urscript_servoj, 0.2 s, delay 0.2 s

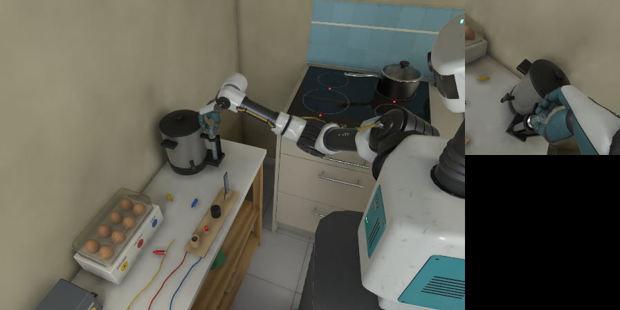R joints 30 41 80 36 -75 2, 542 -525 222, 0 0 -100, 98 -18 0, 12, tips 15 33 124, 24 60 125, 6 60 125, -10 43 56, -22 42 51. Torso joints 437. Base. Camera 218 337 945, 20 -70 -69, -97 -22 -6
servoj([0.5208, 0.7207, 1.3878, 0.6289, -1.3056, 0.0434])
rq_move(224)
set_thumb([0.015, 0.033, 0.124])
set_index([0.024, 0.060, 0.125])
set_middle([0.006, 0.060, 0.125])
set_ring([-0.010, 0.043, 0.056])
set_little([-0.022, 0.042, 0.051])
set_torso([0.437])
set_base([0.000, 0.000, 0.0000])

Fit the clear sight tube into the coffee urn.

servoj([0.5158, 0.7177, 1.3865, 0.6267, -1.2991, 0.0435])
rq_move(255)
set_thumb([0.016, 0.046, 0.120])
set_index([0.022, 0.053, 0.122])
set_middle([0.006, 0.054, 0.123])
set_ring([-0.010, 0.042, 0.056])
set_little([-0.021, 0.041, 0.051])
